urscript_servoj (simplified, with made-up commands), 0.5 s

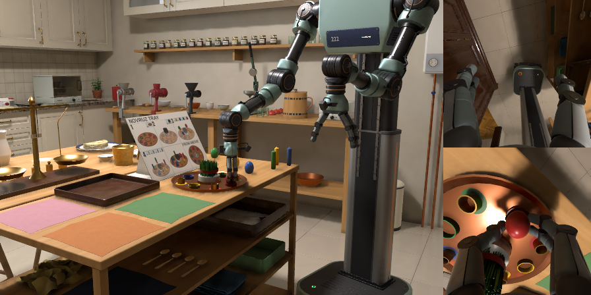R joints 23 6 44 6 -68 -59, 505 -297 800, 0 0 -100, 59 81 0, 33, tips 0 -25 145, 12 25 146, -12 25 146. L joints 19 -10 89 -10 -108 90, 512 176 1006, 0 0 -100, 0 -100 0, 126, tips 0 75 145, 12 -74 147, -12 -74 147. Torso joints 914. Base. Camera 1692 907 1226, -68 -72 -18, -73 69 0
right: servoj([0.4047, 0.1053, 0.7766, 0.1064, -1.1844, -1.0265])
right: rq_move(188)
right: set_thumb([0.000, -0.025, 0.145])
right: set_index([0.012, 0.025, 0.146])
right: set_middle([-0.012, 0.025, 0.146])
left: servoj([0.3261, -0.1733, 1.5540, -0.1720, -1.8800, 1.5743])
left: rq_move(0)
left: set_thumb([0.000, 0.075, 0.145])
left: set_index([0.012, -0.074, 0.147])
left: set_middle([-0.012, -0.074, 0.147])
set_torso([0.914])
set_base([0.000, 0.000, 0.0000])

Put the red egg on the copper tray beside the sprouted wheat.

right: servoj([0.4027, 0.1046, 0.7792, 0.1053, -1.1840, -1.0258])
right: rq_move(161)
right: set_thumb([0.000, -0.033, 0.145])
right: set_index([0.012, 0.033, 0.146])
right: set_middle([-0.012, 0.033, 0.146])
